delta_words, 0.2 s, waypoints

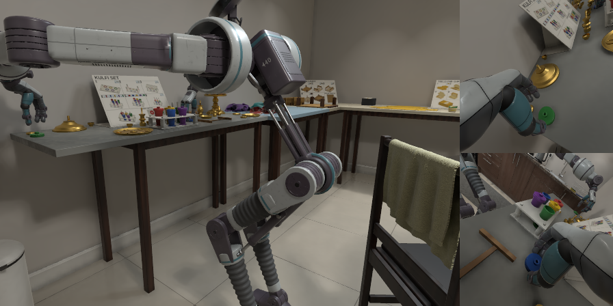R -246 206 1729, -1 100 -1, -45 -1 -89, 47, tips 22 22 153, 34 89 154, 9 90 154. L -825 152 1206, 0 100 2, 8 2 -100, 60, tips 21 -18 153, 34 -98 155, 9 -98 155. Base. Camera 1047, 0 24 97, 100 0 0

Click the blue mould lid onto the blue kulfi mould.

R up 2 tipaway 0 close 16t500504499i500499500m500498500 L right 0t500500500i500500500m500500500
